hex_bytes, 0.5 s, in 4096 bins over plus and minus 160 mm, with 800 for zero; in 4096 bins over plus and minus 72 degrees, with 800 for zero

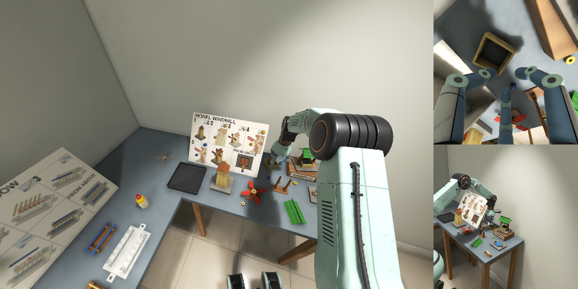R 327 628 515, -2 100 -1, 21 0 -98, 34, tips 0 -25 147, 21 13 147, -22 13 147. Base. Camera 702, 0 69 72, 100 0 0

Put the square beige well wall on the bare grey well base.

80C7EC888805804820C36800800800800800800800800800800800800
